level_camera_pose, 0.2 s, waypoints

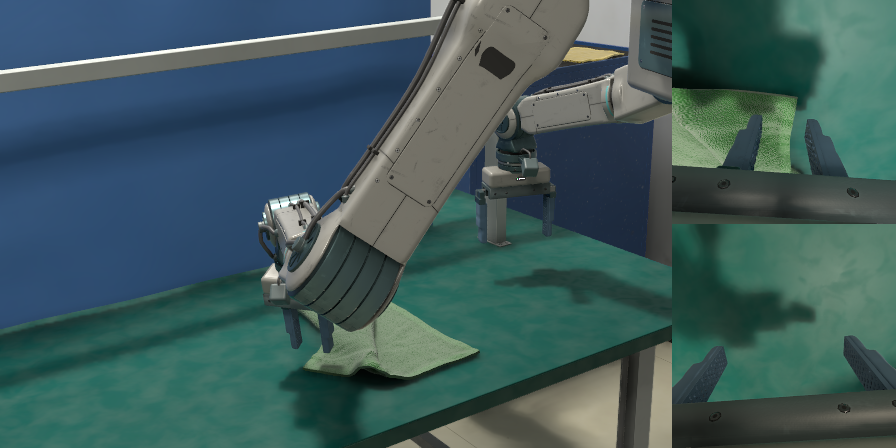R 296 580 1616, 0 100 0, -98 0 -18, 110. L -63 624 1293, 7 98 19, -93 0 36, 40. Camera 671, -1 32 95, 100 4 0
R574645654500600500402500482110 L484656573507598519407500536040

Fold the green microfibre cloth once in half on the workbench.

L485662575507598516408500539032
